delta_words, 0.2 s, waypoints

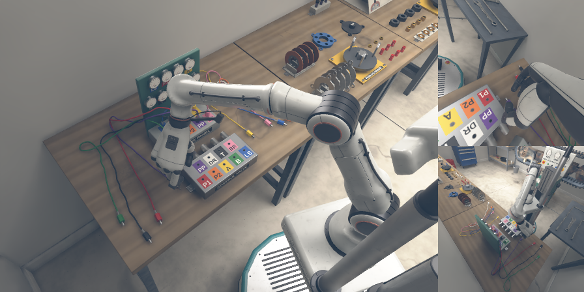R -68 965 566, 12 99 11, -39 15 -91, 19, tips 24 38 154, 24 96 157, 9 62 105, -14 57 94, -30 56 85. Base. Camera 1059, 4 82 57, 100 -5 0

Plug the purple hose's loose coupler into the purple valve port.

R left 29 down 17 near 4 tipnear 3 tipright 6 open 1t500500501i500500500m500500500r500500499l500500500 B500500500
